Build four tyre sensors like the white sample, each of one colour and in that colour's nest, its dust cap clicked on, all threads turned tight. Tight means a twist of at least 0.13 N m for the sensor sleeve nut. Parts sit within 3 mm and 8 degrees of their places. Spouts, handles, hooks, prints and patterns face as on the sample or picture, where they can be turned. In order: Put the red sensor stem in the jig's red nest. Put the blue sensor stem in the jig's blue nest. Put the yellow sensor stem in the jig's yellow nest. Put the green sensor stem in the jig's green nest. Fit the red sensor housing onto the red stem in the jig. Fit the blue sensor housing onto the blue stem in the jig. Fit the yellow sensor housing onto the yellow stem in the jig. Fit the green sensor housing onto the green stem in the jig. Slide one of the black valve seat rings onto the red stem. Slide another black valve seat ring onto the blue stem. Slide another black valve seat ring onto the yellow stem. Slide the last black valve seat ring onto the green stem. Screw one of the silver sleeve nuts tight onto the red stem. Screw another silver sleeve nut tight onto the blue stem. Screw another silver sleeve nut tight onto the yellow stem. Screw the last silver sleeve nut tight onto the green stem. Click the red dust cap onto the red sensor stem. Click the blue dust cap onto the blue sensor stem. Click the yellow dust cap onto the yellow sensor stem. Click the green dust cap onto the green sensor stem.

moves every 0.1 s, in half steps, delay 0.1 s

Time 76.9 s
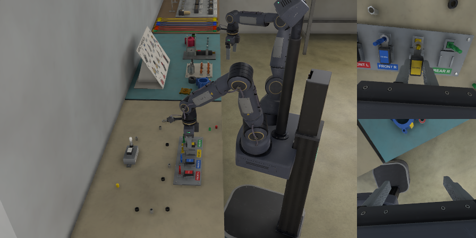C534 R572734761500600500542500591110e632666712 L506778601501600500508500600025e555669569

L502532498
L500522498
L502512498
L502510498
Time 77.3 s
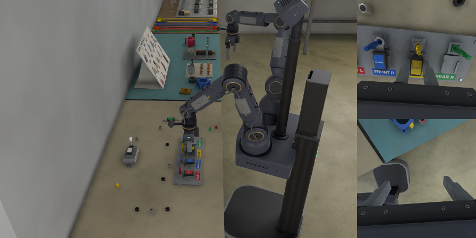C534 R572734761500600500542500591110e632666712 L506785601500600500508500600025e551670570

L502506500
L502504502
L502504500
L502504498
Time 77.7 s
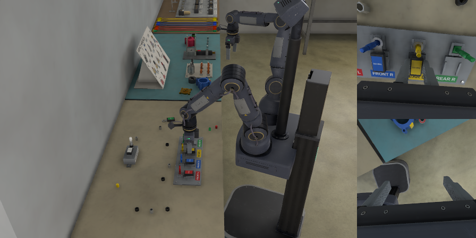C534 R572734761500600500542500591110e633666712 L506787602500600500507500600025e549671570

hold
hold
L500500500500500500511
hold
hold
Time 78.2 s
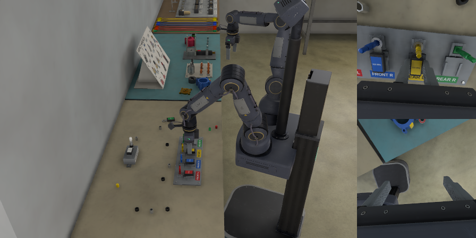C534 R572734761500600500542500591110e633666712 L506787601501600500507500600025e549671570

hold
hold
hold
L502482500
L502460500500500500506
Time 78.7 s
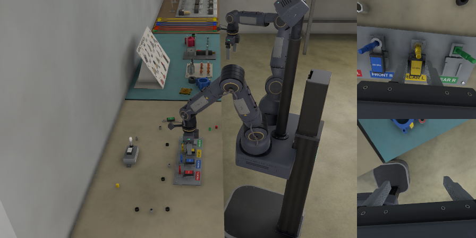C534 R572734761500600500542500591110e633666712 L506787601501600500508500600036e548671571

L500432502
L497416510500498500500
L488424537500496500500
L480446565500494500500
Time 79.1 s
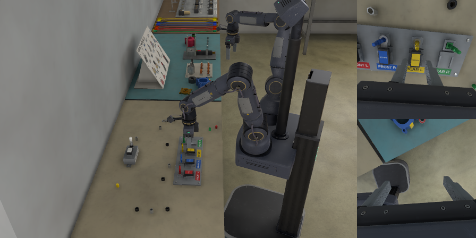C534 R572734761500600500542500591110e633666712 L505775602500600500507500600040e557668569

L471476588500494500500
L466496600500494500500e426522530
L466512602500494500500e418528539
L464516602502494500500e419530549
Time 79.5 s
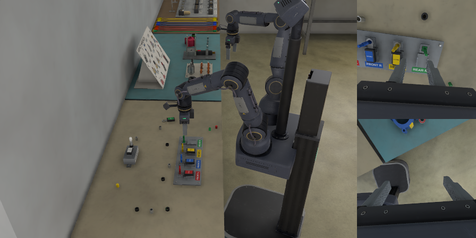C534 R572734761500600500542500591110e632666712 L499769621501600499502501600042e544672576

L464516604502494502500
L464518604500494502500
L466518602500494500500
L466518602502494500500
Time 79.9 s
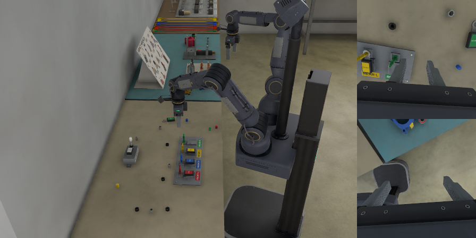C534 R572734761500600500542500591110e633666712 L492772640500600500498500600042e533677585

L464518602502494502500
L466520600500494502500
L467522596500494500500
L471526588502494500500
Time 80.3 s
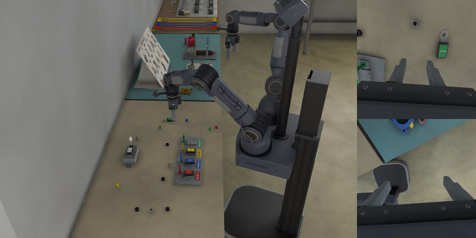C534 R572734761500600500542500591110e633666712 L484776662501600499494501600042e523685602

L479524559502494502500
L488520537
L493510512
L498502502
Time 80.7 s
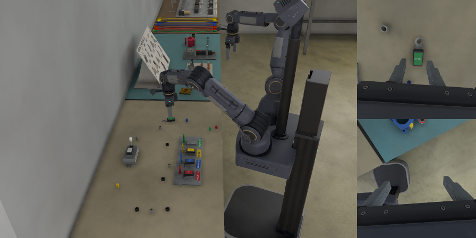C534 R572734761500600500542500591110e633666712 L479782676501600500490500600042e518694615

hold
L502498498
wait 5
L502510496500498500500
L502522496500496500500
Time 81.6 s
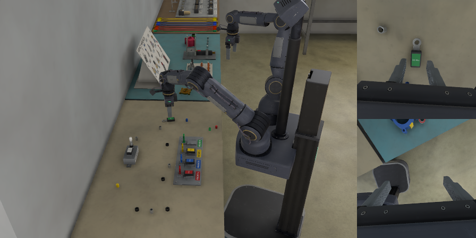C534 R572734761500600500542500591110e633666712 L479782676500600500490500600042e518694615

L502534496500496500500
L502536498500498500489
L500530498
L500518498
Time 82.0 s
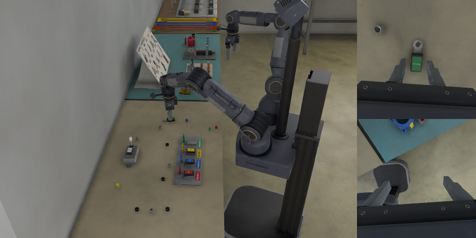C534 R572734761500600500542500591110e633666712 L479788676500600500488500599042e516696616

L500510498
hold
hold
L502498498500500500489
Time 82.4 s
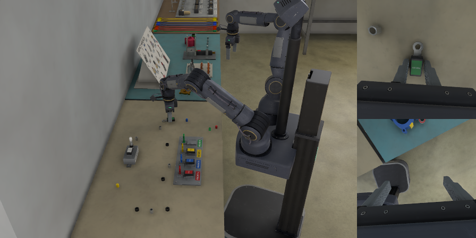C534 R572734761500600500542500591110e633666712 L479791676500600500488500599031e516697616

hold
hold
hold
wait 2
L504480492e501494486
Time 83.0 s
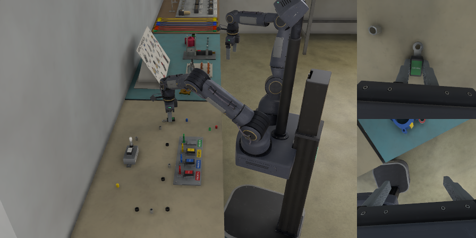C534 R572734761500600500542500591110e633666712 L479791676500600500488500599025e516697616

L511464479500504500500
L525452451500506500500
L540452424500508500500
L549454405500510500500
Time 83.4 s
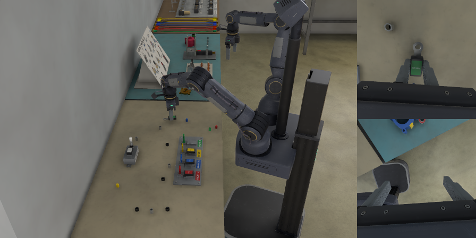C534 R572734761500600500542500591110e633666712 L482784669500600500491500600025e518693611

L553460401500510500500
L554460397500510498500
L552462399500510498500
L552460397500510498500
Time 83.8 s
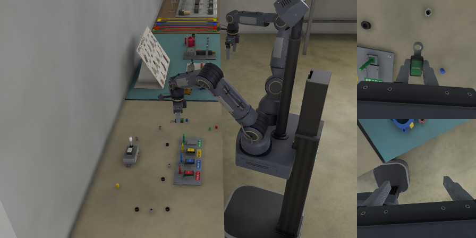C534 R572734761500600500542500591110e633666712 L494775646500600500499500600025e532677589

L553464401500508500500
L551478401498508500500
L549494407498508498500
L536510430500508498500
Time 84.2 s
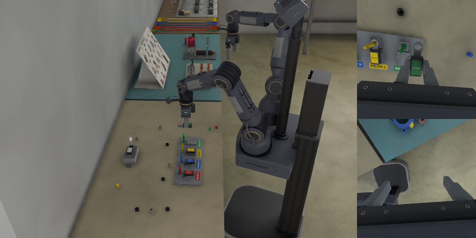C534 R572734761500600500542500591110e633666712 L505770626500600500505500600025e548670576

L522516459500506500500
L511512481
hold
hold
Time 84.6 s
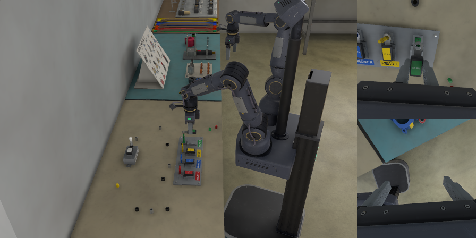C534 R572734761500600500542500591110e632666712 L507773621500600500508500600025e551669573

hold
L500506500
L500512500500502500500
L500516500
L500516500
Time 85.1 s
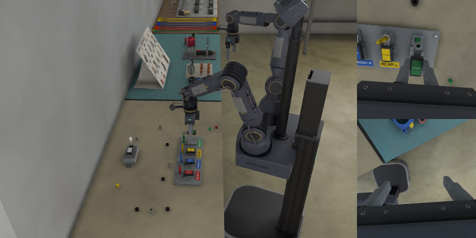C534 R572734761500600500542500591110e633666712 L507775621500600500509500600025e549670574

L502520498
L502526498
L502534498
L500538498
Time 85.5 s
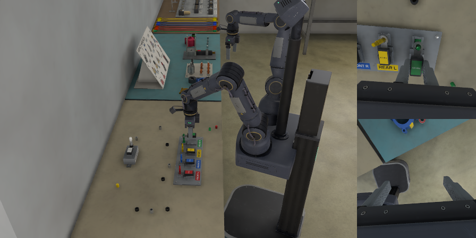C534 R572734761500600500542500591110e633666712 L507780621500600500509500600025e546671575

L502532498
L502520498
L502514498
L502510498
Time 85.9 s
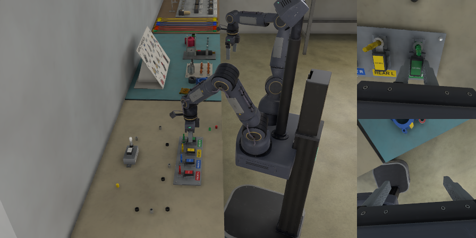C534 R572734761500600500542500591110e633666712 L507785621500600500509500600025e543672577

L500506500
L500504500
L500504500e490504497
L502506500e490506495
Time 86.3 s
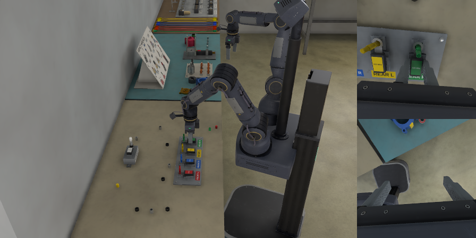C534 R572734761500600500542500591110e633666712 L507787621500600500509500600025e541673577

Le494504498
hold
hold
L502504498
L502500498
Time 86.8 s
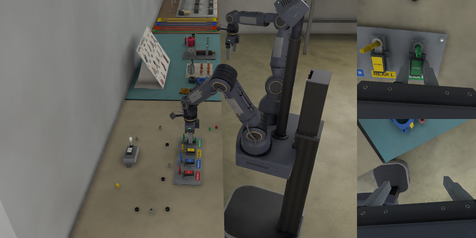C534 R572734761500600500542500591110e632666712 L507787621500600499509501600025e541673576

L500500498
hold
L502500498
L504502498
L504502500
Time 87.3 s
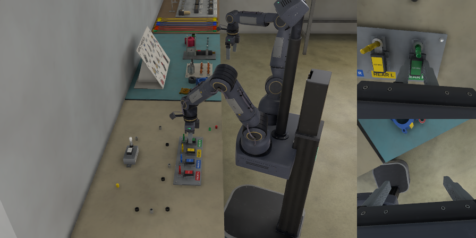C534 R572734761500600500542500591110e633666712 L507787621500600500509500600025e541673576

hold
L502502502
L500504502
L500504500
L500506498
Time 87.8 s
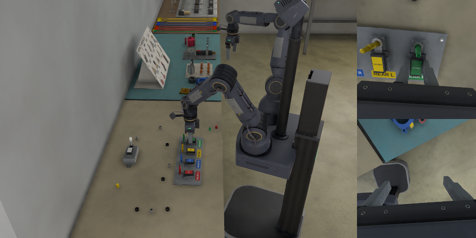C534 R572734761500600500542500591110e633666712 L507787621500600500509500600025e540674577

hold
L504500498
hold
hold
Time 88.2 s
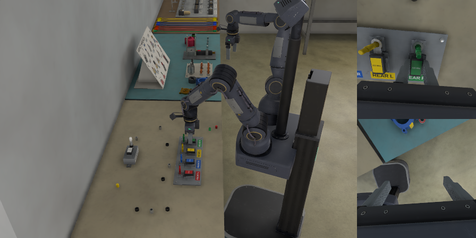C534 R572734761500600500542500591110e633666712 L507787621500600500509500600025e540674576

L502500498500500500511
hold
hold
hold
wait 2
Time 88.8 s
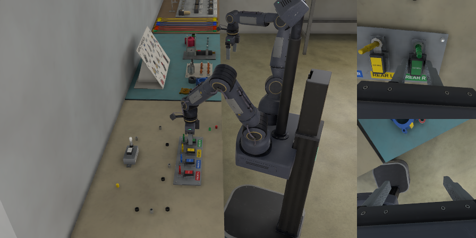C534 R572734761500600500542500591110e633666712 L507788621500600500509500600036e540674576

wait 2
L500478500
L500456498500500500496
L500428494
L497414482
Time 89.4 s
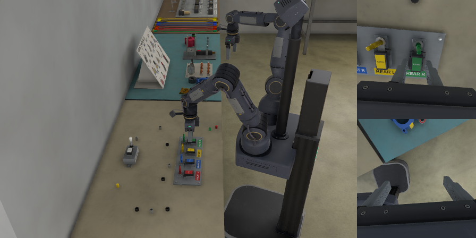C534 R572734761500600500542500591110e633666712 L507782621500600500509500600036e543672575

L489422451
L481448419
L476476395
L474492385
